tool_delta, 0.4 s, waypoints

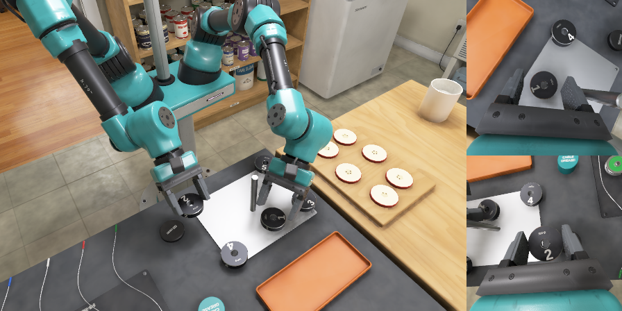R -96 594 449, 41 72 -56, -81 0 -59, 59. L 99 619 453, -36 72 -59, -85 0 53, 67. Camera 676, 0 71 71, 100 0 0

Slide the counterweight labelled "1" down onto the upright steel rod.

R500500499500500500488 L480505528500500500500
